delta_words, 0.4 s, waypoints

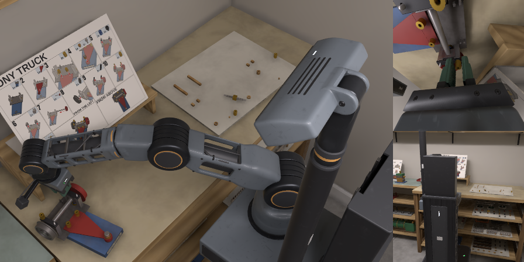R -378 1084 725, 9 98 18, -90 0 44, 17. Base. Camera 1186, 0 76 65, 100 0 0

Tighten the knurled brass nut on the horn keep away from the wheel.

R right 13 up 2 away 13 tipaway 0 close 1 B500500501
